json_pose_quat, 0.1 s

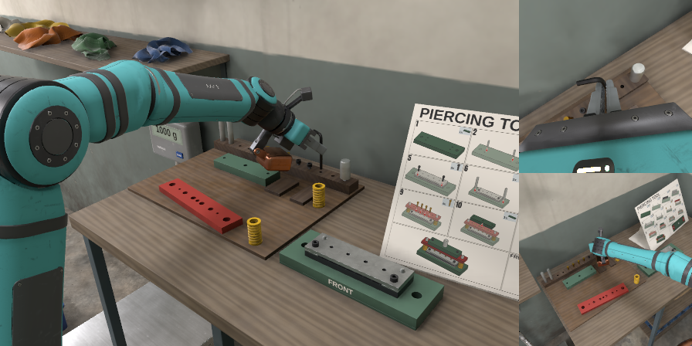R 900 -164 99, 56 -49 -67, -66 -75 0, 6. Base. Camera -111 -486 572, 81 39 -45, 40 -91 -6
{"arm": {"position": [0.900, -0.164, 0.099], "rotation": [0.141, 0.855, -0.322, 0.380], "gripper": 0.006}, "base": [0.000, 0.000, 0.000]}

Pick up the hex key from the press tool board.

{"arm": {"position": [0.900, -0.163, 0.090], "rotation": [0.143, 0.853, -0.321, 0.386], "gripper": 0.000}}
